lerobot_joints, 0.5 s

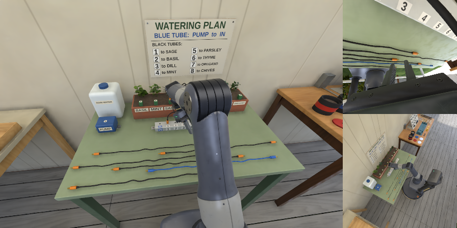R joints -8 44 67 -19 103 -30, 480 -10 90, -48 -40 -78, 64 -77 0, 25. Torso joints 375. Base. Head -6 41. Camera 25 145 609, 75 -7 -66, -10 -100 0
{"j1.pos": -8.3, "j2.pos": 43.7, "j3.pos": 67.3, "j4.pos": -19.2, "j5.pos": 102.7, "j6.pos": -29.9, "grip.pos": 23, "t1.pos": 375.2, "forward.pos": 0.0, "left.pos": 0.0, "turn_left.pos": 0.0, "pan.pos": -5.7, "tilt.pos": 41.2}

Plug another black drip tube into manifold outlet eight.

{"j1.pos": -12.1, "j2.pos": 40.1, "j3.pos": 78.2, "j4.pos": -30.7, "j5.pos": 92.8, "j6.pos": -41.5, "grip.pos": 23, "t1.pos": 375.2, "forward.pos": 0.1, "left.pos": 0.0, "turn_left.pos": 0.0, "pan.pos": -5.6, "tilt.pos": 41.3}
